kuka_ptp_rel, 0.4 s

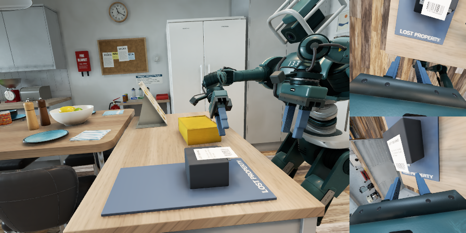R joints 90 -11 -90 58 109 -49 62, 479 269 130, 1 70 -71, 0 -71 -70, 40. L joints 53 98 -39 126 97 -91 31, 334 400 153, 17 0 -98, 0 -100 0, 40. Torso joints 381. Base. Camera 657 887 328, -3 -97 -23, -100 5 -6

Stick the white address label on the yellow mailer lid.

R: PTP_REL {A1 -10.53, A2 2.23, A3 4.20, A4 1.94, A5 -0.59, A6 10.78, A7 -9.03}
L: PTP_REL {A1 0.03, A2 0.08, A3 -0.03, A4 -0.02, A5 0.05, A6 0.03, A7 -0.08}
